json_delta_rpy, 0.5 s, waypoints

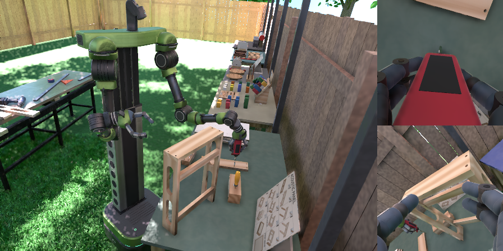R 482 -259 1318, 89 41 -21, 22 -77 -60, 54, tips 0 -36 145, 12 35 146, -12 35 146. L 624 350 1002, 0 0 -100, 74 67 0, 35, tips 0 25 144, 12 -27 146, -12 -27 146. Base. Camera 1295 -893 1867, -59 67 -46, 73 68 6

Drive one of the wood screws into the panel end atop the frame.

{"right": {"position": {"x": -3.2, "y": 0.5, "z": -1.0}, "rotation": {"roll": 0.0, "pitch": -0.1, "yaw": 0.2}, "grip": 0.44, "thumb": {"thumb_x": 0.0, "thumb_y": 0.4, "thumb_z": 0.1}, "index": {"index_x": 0.0, "index_y": 0.3, "index_z": 0.0}, "middle": {"middle_x": 0.0, "middle_y": 0.3, "middle_z": 0.0}}, "left": {"position": {"x": -4.7, "y": 5.1, "z": -2.6}, "rotation": {"roll": 0.1, "pitch": 0.1, "yaw": 0.9}, "grip": 0.16, "thumb": {"thumb_x": 0.0, "thumb_y": -39.3, "thumb_z": -22.5}, "index": {"index_x": 0.0, "index_y": 35.9, "index_z": -15.9}, "middle": {"middle_x": 0.0, "middle_y": 35.9, "middle_z": -15.0}}}
